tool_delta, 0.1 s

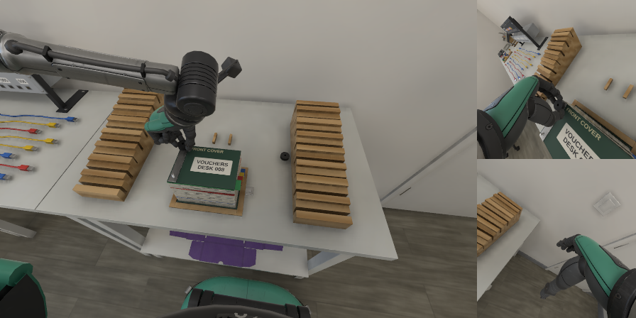R 447 207 202, -1 100 1, 13 -1 99, 96, tips 15 -12 123, 21 106 124, 4 106 125, -13 107 122, -28 104 102. L -136 340 301, -2 100 0, 82 1 -57, 17, tips 15 -30 124, 24 -63 126, 5 -63 125, -10 -40 61, -21 -40 55. Base. Head 8 45. Camera 465, -2 80 60, 100 2 0

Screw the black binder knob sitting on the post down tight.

R500500500t500500500 L499500500500500547485t502481494i498510497m500509497r500500498l500500498 B500500500 E500500
